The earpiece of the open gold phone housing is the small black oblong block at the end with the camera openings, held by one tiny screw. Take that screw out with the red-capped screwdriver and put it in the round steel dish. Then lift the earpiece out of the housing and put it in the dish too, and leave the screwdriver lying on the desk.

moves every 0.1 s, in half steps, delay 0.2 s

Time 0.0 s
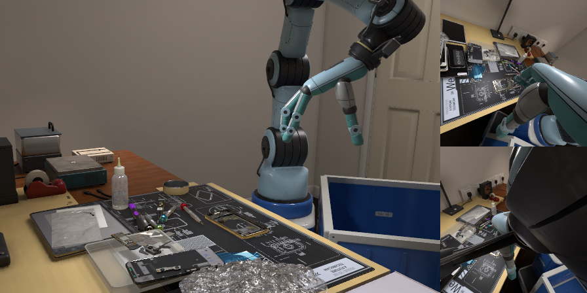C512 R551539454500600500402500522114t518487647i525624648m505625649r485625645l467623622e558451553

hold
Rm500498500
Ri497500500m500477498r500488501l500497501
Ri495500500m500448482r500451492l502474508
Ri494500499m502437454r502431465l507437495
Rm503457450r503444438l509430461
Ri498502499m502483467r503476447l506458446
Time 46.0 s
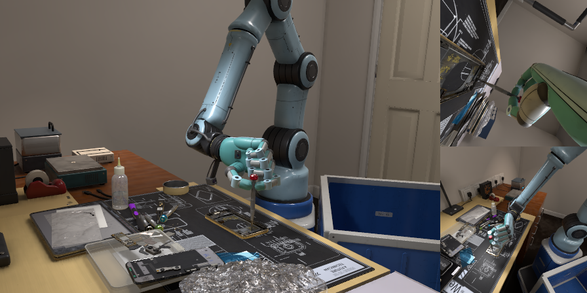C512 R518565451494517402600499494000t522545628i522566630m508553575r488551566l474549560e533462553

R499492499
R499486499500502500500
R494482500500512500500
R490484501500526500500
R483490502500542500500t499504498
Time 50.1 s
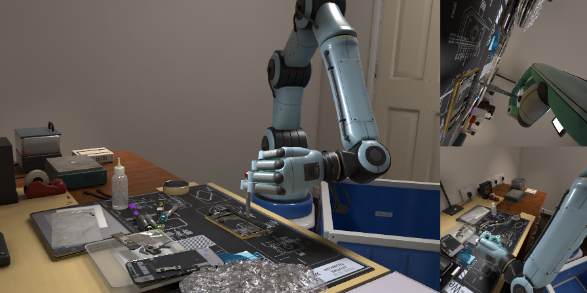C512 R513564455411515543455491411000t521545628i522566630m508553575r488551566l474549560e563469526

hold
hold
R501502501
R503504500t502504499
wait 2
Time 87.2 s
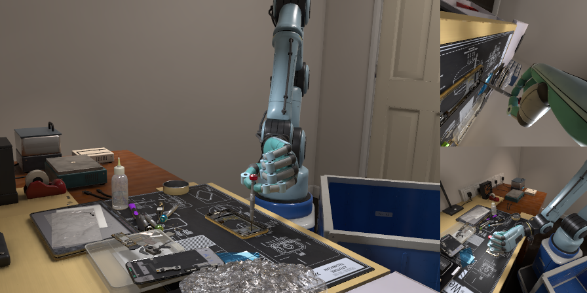C512 R517566453429519432569503428000t521545628i522565630m508553575r488551566l474549560e553463576

R496502501501456499500
R494502500501458499500
R494502500501458499500
R494502500501456499500
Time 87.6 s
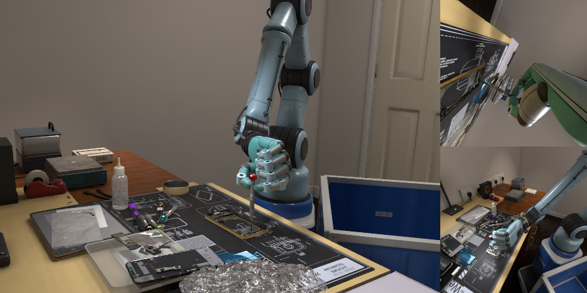C512 R517566453449520416586502449000t521545627i522565630m508553575r488551566l474549560e552462573

R494502500501456499500
R494502500500456500500
R493502498499456499500
R493500498499456499500
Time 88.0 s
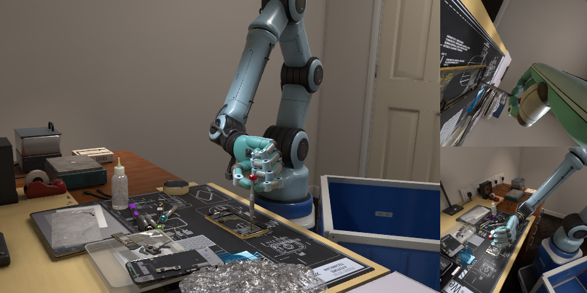C512 R517566453473521406596502472000t521545628i522565630m508553575r488551566l474549560e546462565

R493500498499456499500
R494500497500456500500
R496500496500456500500
R496500496500456500500
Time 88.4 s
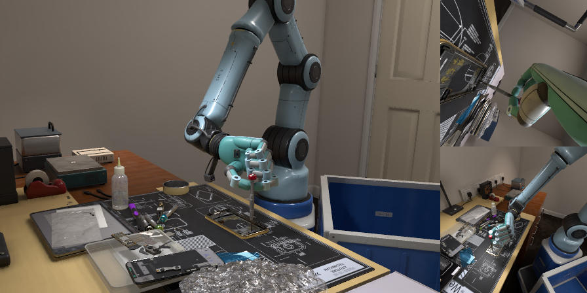C512 R518566453498521402600502498000t521545628i522565630m508553575r488551566l474549560e536463557

R494500497499456499500
R494500497499460499500
R494500497499472499500
hold
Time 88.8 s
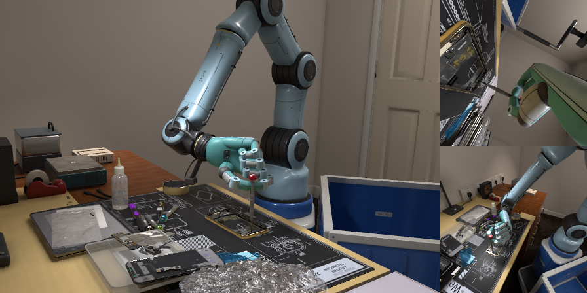C512 R518566453523521405597502524000t521545628i522565630m508553575r488551566l474549560e527466549

hold
hold
R502500496
hold
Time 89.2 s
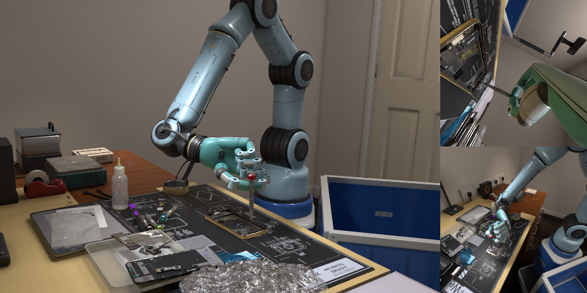C512 R518566453532521408594502533000t521545628i522565630m508553575r488551566l474549560e523467545

hold
hold
hold
hold
